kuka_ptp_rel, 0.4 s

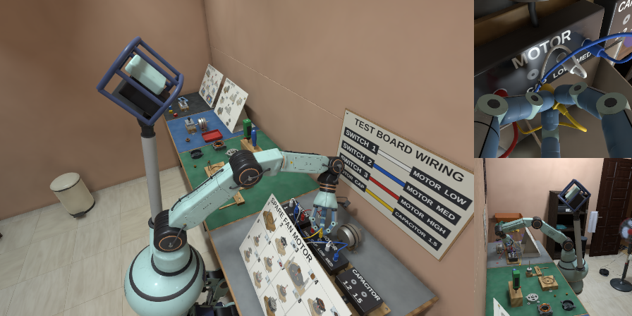R joints 3 39 60 -33 95 130, 511 -161 103, -40 -53 -75, -47 -59 66, 5, tips 0 -7 142, 12 3 145, -12 3 145. Torso joints 157. Base. Camera 101 -639 899, 18 78 -59, 95 -29 -9

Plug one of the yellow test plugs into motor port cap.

PTP_REL {A1 0.05, A2 0.02, A3 0.41, A4 0.01, A5 -0.39, A6 0.19}
GRIP(0.0)
